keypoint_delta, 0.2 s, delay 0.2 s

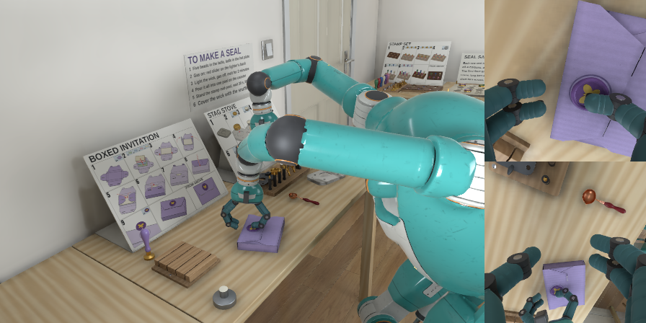R 56 437 1115, 9 100 -3, 97 -10 -23, 51, tips 0 -35 146, 12 34 146, -12 33 146. L -33 579 929, -12 99 1, 99 12 -9, 35, tips 0 26 127, 12 -26 130, -12 -26 130. Base. Camera 607, -3 37 93, 100 7 0

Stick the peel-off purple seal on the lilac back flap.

R499501500496500501505499499t500499500i500501500m500500500 L500497500505500500496499500t500502504i500500500m500500500
